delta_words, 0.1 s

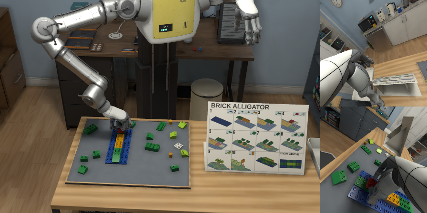R -177 1175 1446, 2 100 5, 99 -1 -10, 13, tips 16 30 122, 18 71 124, 7 48 70, -11 46 62. L 325 669 1412, 0 100 0, -36 0 93, 104, tips 9 10 133, 25 -112 135, 6 -113 135, -11 -113 131. Base. Camera 1222, 0 58 81, 100 -1 0

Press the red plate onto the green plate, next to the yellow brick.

R left 1 down 9 near 1 tipaway 0 close 13t501504499i501496498m500500500r500499501 L right 0 tipaway 0 B500500500
